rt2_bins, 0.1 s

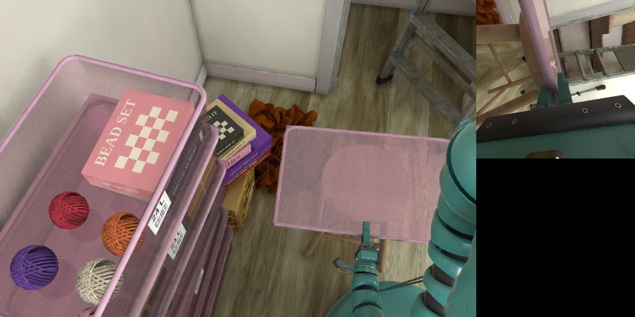R 217 -316 467, 13 -99 0, 0 0 100, 9. Camera 370 218 1773, 20 -45 -87, -96 -28 -8

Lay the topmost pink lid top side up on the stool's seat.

0 128 128 125 128 128 128 255
